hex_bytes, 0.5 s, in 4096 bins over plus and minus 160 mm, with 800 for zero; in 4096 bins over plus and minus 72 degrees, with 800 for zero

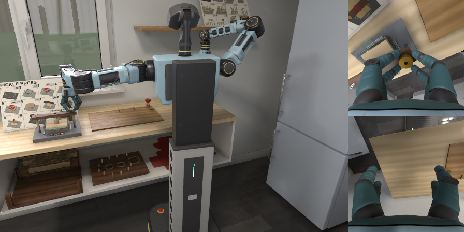R 200 339 1613, 0 100 0, -97 0 -23, 112, tips 19 -66 131, 19 66 131, -19 66 131, -19 -66 131. L -586 513 1340, 0 100 -1, 99 0 -14, 21, tips 18 19 131, 19 -19 131, -19 -18 131, -19 19 131. Base. Camera 656, 0 38 92, 100 -1 0

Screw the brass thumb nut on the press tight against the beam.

8008008008008008000008008008008008008008008008008008008007F97FD7FE7FC801182CFF800800800800800800800800800800800800800800800
